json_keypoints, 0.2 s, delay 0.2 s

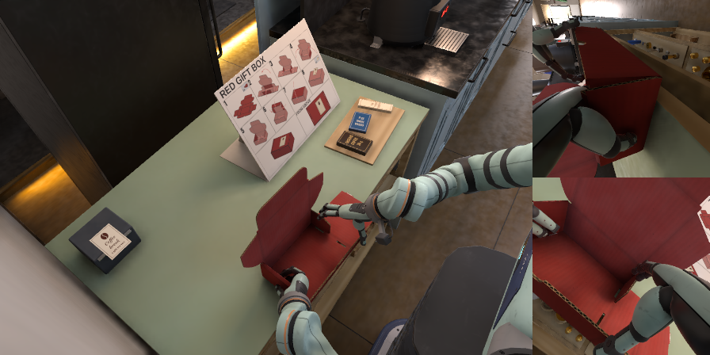R 401 -32 63, 0 17 -99, 100 -1 0, 81, tips 8 -6 102, 18 110 90, 4 109 92. L 463 147 31, 71 -1 -70, 1 100 0, 8, tips 13 -30 103, 18 -51 105, 3 -51 105. Base. Camera 237 406 853, 42 -47 -78, -80 -60 -7
{"right": {"points": [400.9, -52.3, 181.0, 350.4, -31.2, 62.9, 451.0, -32.6, 62.5], "thumb": [7.7, -6.4, 101.9], "index": [17.9, 109.7, 89.6], "middle": [3.6, 109.1, 91.7]}, "left": {"points": [377.7, 147.8, 114.6, 463.6, 161.2, 30.6, 463.3, 133.0, 30.7], "thumb": [13.1, -29.9, 103.1], "index": [18.4, -50.8, 104.6], "middle": [3.3, -50.7, 104.8]}, "base": [0.0, 0.0, 0.000]}

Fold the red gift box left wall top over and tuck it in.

{"right": {"points": [402.7, -52.2, 178.5, 350.4, -31.0, 61.3, 451.0, -32.3, 59.4], "thumb": [7.9, -6.4, 101.9], "index": [17.9, 109.8, 89.6], "middle": [2.6, 106.8, 93.3]}, "left": {"points": [377.5, 147.2, 115.1, 463.3, 156.5, 31.1, 463.2, 136.5, 31.1], "thumb": [16.9, -55.0, 91.1], "index": [16.4, -34.8, 98.6], "middle": [3.5, -41.2, 100.8]}}
